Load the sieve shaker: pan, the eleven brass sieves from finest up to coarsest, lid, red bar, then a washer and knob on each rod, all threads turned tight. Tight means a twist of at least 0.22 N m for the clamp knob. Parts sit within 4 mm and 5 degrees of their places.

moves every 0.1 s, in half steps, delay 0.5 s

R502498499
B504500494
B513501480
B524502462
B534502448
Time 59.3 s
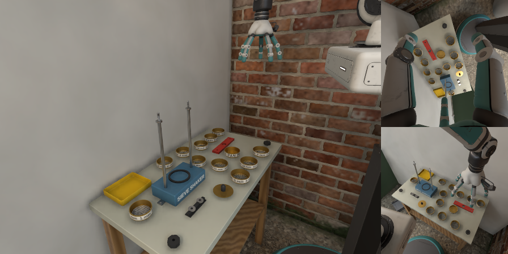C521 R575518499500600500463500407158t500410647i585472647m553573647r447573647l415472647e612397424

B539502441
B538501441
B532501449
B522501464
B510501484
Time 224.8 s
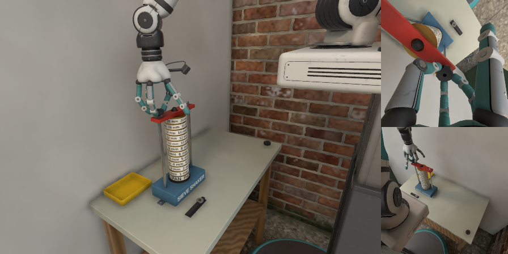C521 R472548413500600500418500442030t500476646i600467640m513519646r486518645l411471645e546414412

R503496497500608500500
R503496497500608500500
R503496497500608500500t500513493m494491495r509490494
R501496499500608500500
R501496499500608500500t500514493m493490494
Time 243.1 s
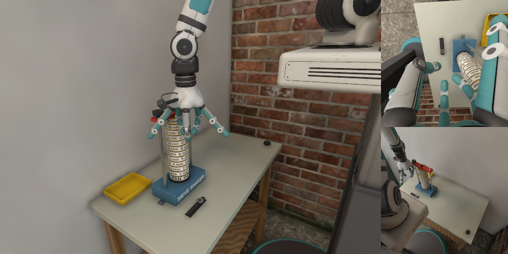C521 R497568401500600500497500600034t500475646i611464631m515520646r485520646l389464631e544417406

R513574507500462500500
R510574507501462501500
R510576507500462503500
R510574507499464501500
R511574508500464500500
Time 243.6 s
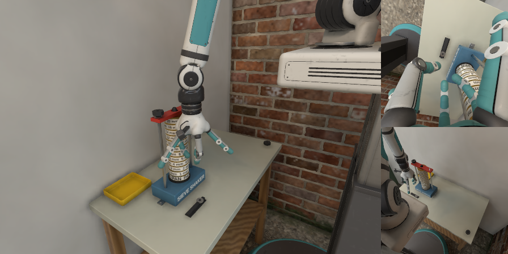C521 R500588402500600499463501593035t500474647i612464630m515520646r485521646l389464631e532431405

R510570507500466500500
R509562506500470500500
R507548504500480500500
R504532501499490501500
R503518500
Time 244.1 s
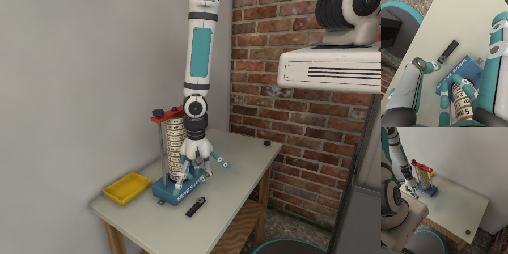C521 R502609403500600500434501575035t500474647i612464630m515520646r485521646l389464631e523449405

R501506501
hold
hold
R503498500
R503506500
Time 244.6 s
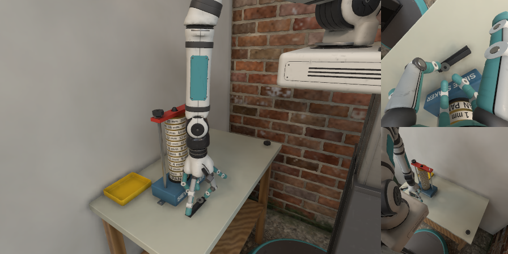C521 R503623404501600500420501560035t500474647i612464630m515520646r485521646l389464631e519460406

R501514501
R501522501
R501526501t500502500r501499500l498499498
R503522500t500505500m498497500r503496500
R503514500
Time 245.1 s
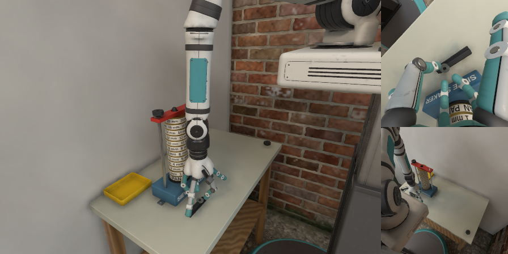C521 R503624404500600499420501560035t500474647i612464630m515520646r485521646l389464631e519461406

R501506499501498501500t500505500r503496500l499500499
R503500500t500504500m498497500r503496500
Rm498497500
Rt500501499m500501500r501499499
Rt500503498i497501503m500499499r501498498l501500500
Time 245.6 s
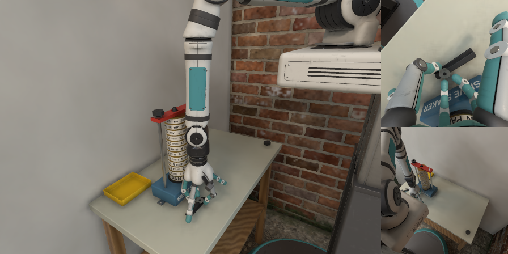C521 R503630405501600499420501560029t500478647i612464630m514519646r487518647l388463630e518466406

R503496500i494502505l502501502
R503484500t500504499m499498500r502497499l503501502
R501470501i495501504m499498500l501500501
R500458500i495501504l501500501
R503458500m498498499r502496499l503501502
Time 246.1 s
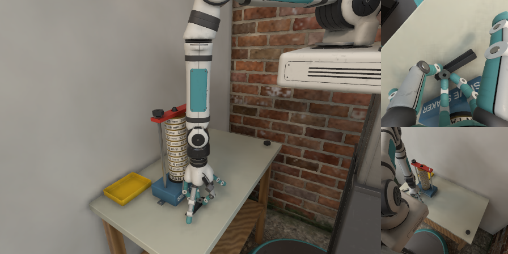C521 R503630405500600500420500560024t500481646i612464630m512517646r488516647l389464631e518466406

R503472500i496501503l501500501
hold
Rr501496498l502501501
Rl501500500
hold
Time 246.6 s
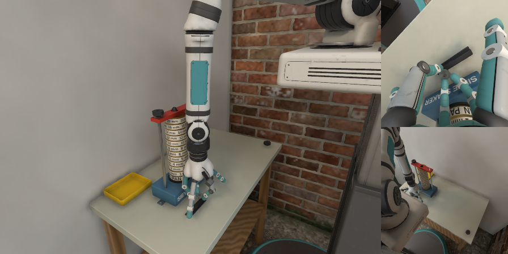C521 R503623404500600500420500560023t500482647i604466637m512516646r489516647l393465635e519459406

Rr502497498l503501502
R501500501
hold
hold
hold
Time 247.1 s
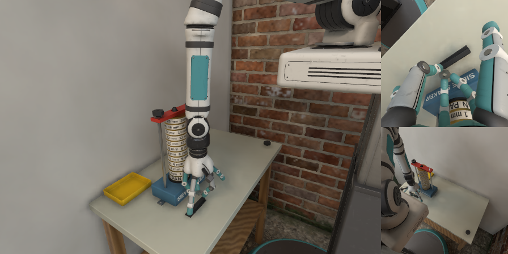C521 R503622405500600500420500560023t500482647i602467638m512516646r488516647l395466636e519458406

R503486500
R503470503
R507446510500496500500
R513424515500494500500
R516406521500492500500
R519400524500490500500
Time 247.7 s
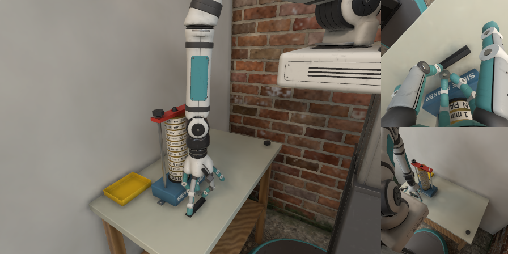C521 R503622405500600500420500560023t500482647i602467638m512516646r489516647l398467638e520458406

R519396527499488499500
R519396527499490499500
R516396530500492500500
R514396531501492499500
R510398535501494499500
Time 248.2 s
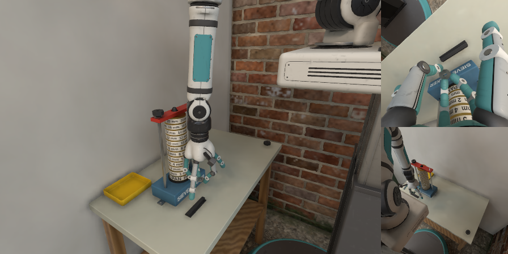C521 R505604408500600500417500556022t500482647i602467638m511517646r489515646l399467638e527438409

R506400540m500497498r501498499
R498402545500502500500
R489404551500506500500
R482412558500510500500
R475420562501512499500
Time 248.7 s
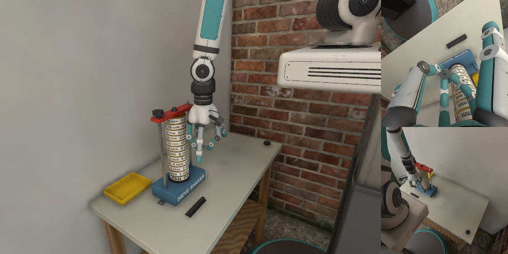C521 R509576416500600500412500548022t500482647i602467638m511517646r489515646l399467638e545415415

R465436570501512499500
R458456571500512500500
R460482561500510500500
R467500546
R480510526500502500500
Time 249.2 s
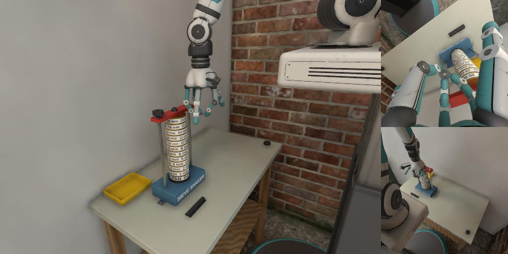C521 R506551429500600500415500552022t500482647i602467638m512516646r489515646l399467638e563403419

R494514511
hold
R503502500501500501500
hold
hold
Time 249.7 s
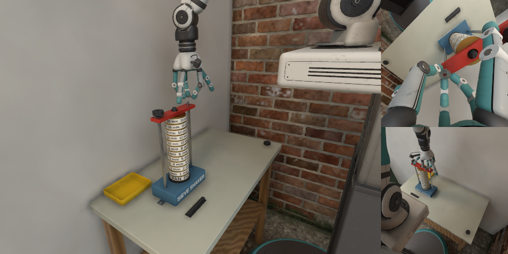C521 R496544445501600499419501559022t500482647i602467638m512516646r489515646l399467638e560406425

R506500503
R507502504m499499500r501499500
R506510503t500501500r500499500
R504516501t500499500m501500500r499500500
R503514500m501500500
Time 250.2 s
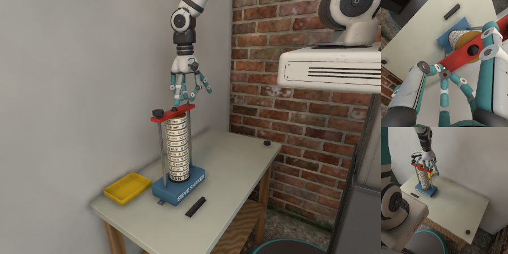C521 R495546445500600500419500559022t500482647i602467638m512516646r489515646l399467638e559406425

R503510500t500499500m501501500r499501500
Rt500499500
Rt500497500m502503500r498503500
Rt500494500i505499496m503505500r497504500l495498496
Ri508498494m503504500l492498494
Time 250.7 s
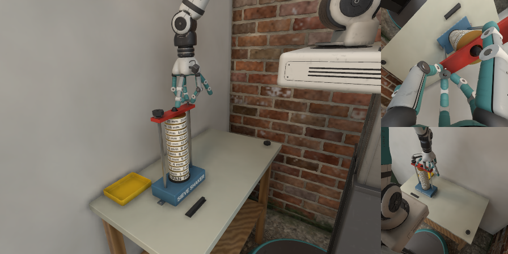C521 R496549446500600500419500559024t500480647i602467638m512517646r488516647l399467638e557408426

Ri509497493m501502500r498503500l491497493
Rl493498494
R501488501t500497500i503499497m502502501r498504500
R504476501t500494499m503505500r497506500
R513472510500498500500i502500498r497505500l498499499
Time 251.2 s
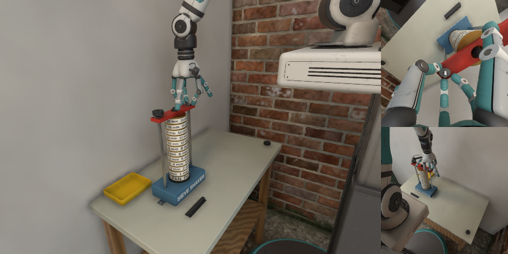C521 R496550446500600500419500559032t500476647i604466637m515520646r486519647l397466637e557408426

R524476521500494500500i503499497m502503500
R540492539500486500500
R557510556500478500500
R569526564500474500500
R576538566500472500500
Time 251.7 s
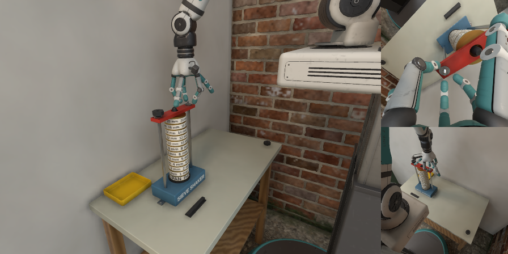C521 R496547446500600500419500559043t500470647i610464632m517524646r483524647l388464630e560406426

R580546561500468500500
R580550556501466499500
R581554552501466499500
R581556549501466499500
R580558547501466501500
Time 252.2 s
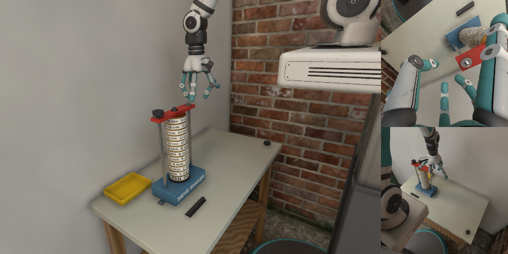C521 R509549459500600499410500544048t500468646i611464631m519526646r481526647l387463629e564405433

R580560547501466501500
R580560547501466499500
R580558544501466499500
R578558546500466500500
R580560544500466500500
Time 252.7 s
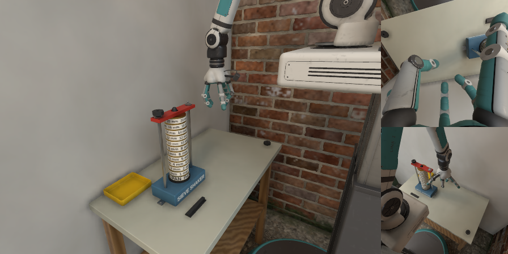C521 R530564473500600499401501515048t500468646i611464631m519526646r481526647l387463629e564410446

R580560544503466500500
R578560546503466500500
R580560544501464499500
R580560544500464500500
R577560544500466500500
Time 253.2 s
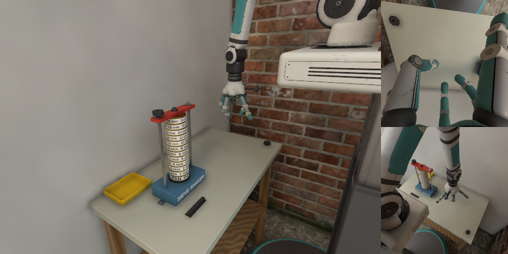C521 R550580486500600499401500483048t500468646i611464631m519526646r481526647l387463629e568421465

R577560544501466499500
R578560543503464500500
R578560543501466501500
R575558543500468500500
R571556542500468500500
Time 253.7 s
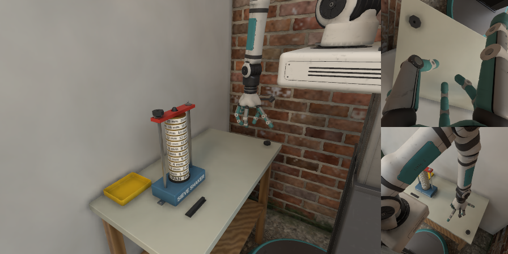C521 R571597498500600499412500453048t500468646i611464631m519526646r481526647l387463629e579436483

R558548535503472500500
R544540524503480500500
R526528511500488500500
R513518504
R503508500
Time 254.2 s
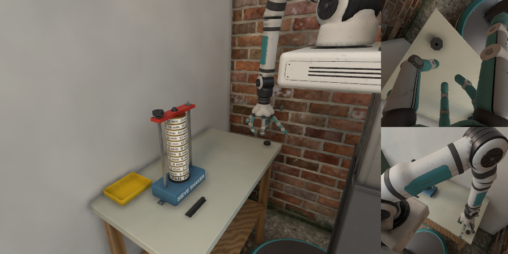C521 R592614510500600499430500428048t500468646i611464631m519526646r481526647l387463629e595452494

R500502497
hold
hold
hold
hold
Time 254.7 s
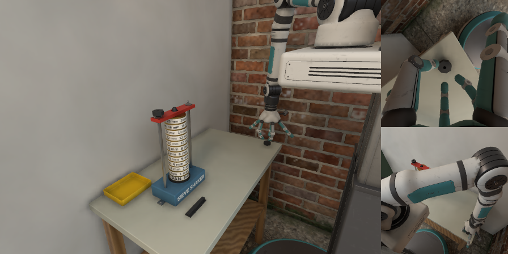C521 R600622515500600499441500420048t500468646i611464631m519526646r481526647l387463629e601460497

R497498497
hold
R500498497
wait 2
R500506497
R500516497
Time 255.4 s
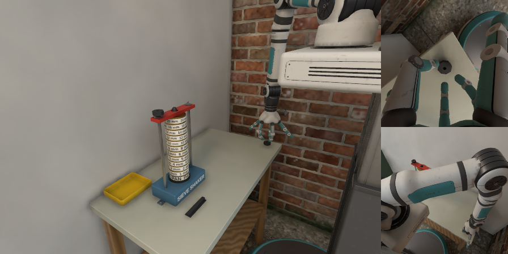C521 R599623514500600500440500420048t500468646i611464631m519526646r481526647l387463629e600460497

R500526497
R501532499t500501500i502499498m499499500r501498500
R501526499t500504500m497496500r503496500
R501516499t500508500m495493500r503496500
R500506497t500504500i501500499m497496500r503496500
Rt500504500m497496500r503496500
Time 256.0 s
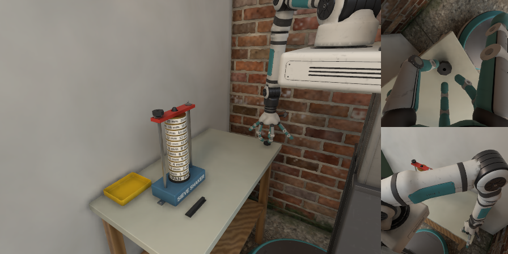C521 R599626514500600500440500420048t500468646i611464631m519526646r481526647l387463629e600463498

Rt500504500m498497500r503496500
Rt500504498m498497498r502497498l501501501
Rt500509496i498501502m495493496r505493496l505502505
R501496499t500514492i495502504m492489493r507490493l506502505
R501484499i493502506l506502505
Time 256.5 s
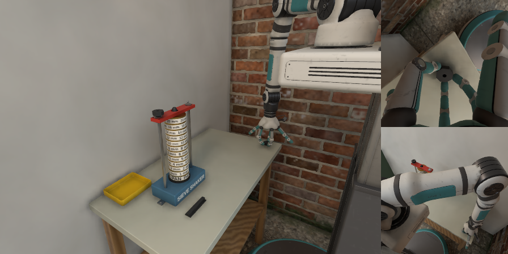C521 R599630514500600500440500420035t500474646i612464630m515521647r485521647l387463629e600467498

R500470497i493502506l506502505
R500460497t500513494i495501503r507491495l506502505
R500458497i497501502l506502504
R501472499i497501502l506502504
R501488499i495502503l506502504
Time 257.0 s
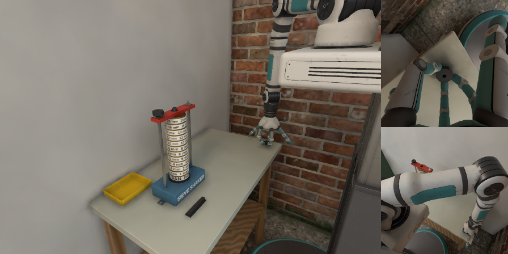C521 R600629514500600500440500420030t500477645i606466636m514519646r486519646l393465634e600466498

Rl507502504
hold
R500498497i496501502
R499490496i496501502l504501502
R494478494500496500500
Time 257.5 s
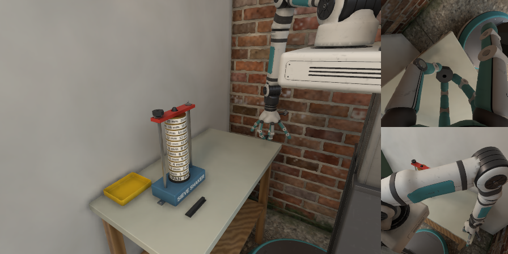C521 R600622514500600500440500420030t500477646i599468640m514519646r486519646l401468640e600459497

R480464486500490500500i496501502m492490494l503501502
R464454476500484500500
R447442462500476500500
R434434455501470501500
R429430453501468501500i498501501l499500499
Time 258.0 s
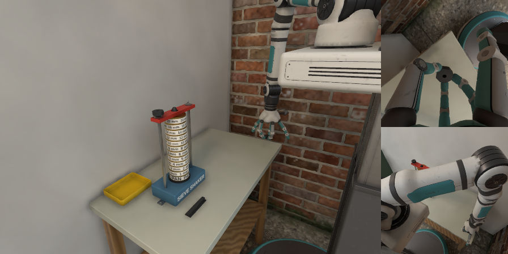C521 R599620514500600500441500419030t500477646i593470643m514519646r486519646l408470644e600457496

R429432450500468500500
R429432450499468499500
R429432450500468500500l501501500
R429430450500468500500
R430432451499468501500
